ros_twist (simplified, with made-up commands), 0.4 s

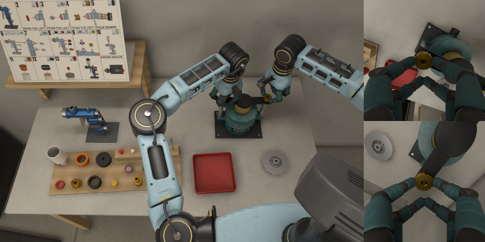R 563 -71 207, 0 0 -100, 82 57 0, 22, tips 19 -19 130, 19 19 130, -19 6 126, -19 -5 126. L 536 91 208, 0 0 -100, 44 -90 0, 23, tips 18 18 130, 19 -21 130, -19 -7 127, -19 4 127. Base. Camera -10 200 1032, 49 5 -87, 2 -100 -4

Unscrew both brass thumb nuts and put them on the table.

right_twist: {linear: {x: 0.009, y: 0.038, z: 0.003}, angular: {x: 0.00, y: 0.01, z: 2.20}}
right_gripper: {position: 0.007}
right_thumb: {thumb_x: 0.000, thumb_y: 0.000, thumb_z: 0.000}
right_index: {index_x: 0.000, index_y: 0.000, index_z: 0.000}
right_middle: {middle_x: 0.000, middle_y: 0.000, middle_z: 0.000}
right_ring: {ring_x: 0.000, ring_y: 0.000, ring_z: 0.000}
left_twist: {linear: {x: 0.036, y: -0.015, z: 0.000}, angular: {x: 0.00, y: 0.00, z: 2.22}}
left_gripper: {position: 0.008}
left_thumb: {thumb_x: 0.000, thumb_y: 0.000, thumb_z: 0.000}
left_index: {index_x: 0.000, index_y: 0.000, index_z: 0.000}
left_middle: {middle_x: 0.000, middle_y: 0.000, middle_z: 0.000}
left_ring: {ring_x: 0.000, ring_y: 0.000, ring_z: 0.000}
cmd_vel: {linear: {x: 0.000, y: 0.000}, angular: {z: 0.000}}
